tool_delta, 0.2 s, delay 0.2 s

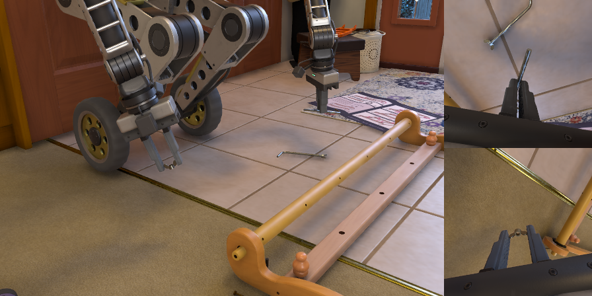R -116 368 835, 34 94 -3, 94 -34 2, 28. L 286 406 1286, 8 99 9, -29 -6 96, 5. Camera 535, -1 38 93, 100 3 0

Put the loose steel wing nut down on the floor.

R489404538517489495497 L503557554504490500495
